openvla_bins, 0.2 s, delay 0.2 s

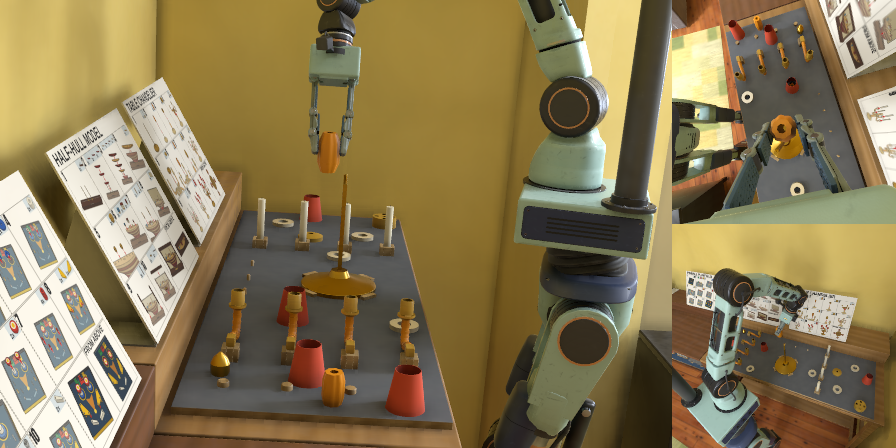R -12 -152 1779, -6 99 -16, -100 -7 -1, 39. Base. Camera 1418, 6 -96 -26

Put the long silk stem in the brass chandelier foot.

129 128 128 128 128 128 54 128 128 128
